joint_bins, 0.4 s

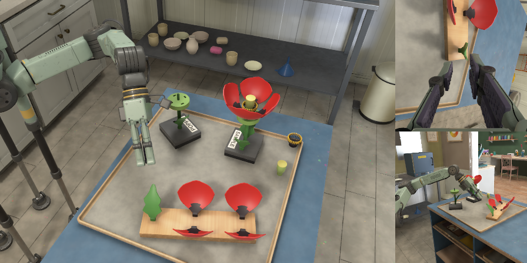R joints -66 96 69 105 73 67 -69, 785 -10 155, 44 -50 -75, 30 -70 65, 26. Torso joints 610. Base. Camera 1169 -475 816, -33 64 -70, 89 46 0

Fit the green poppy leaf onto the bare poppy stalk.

136 126 135 125 134 122 126 56 128 128 128 128
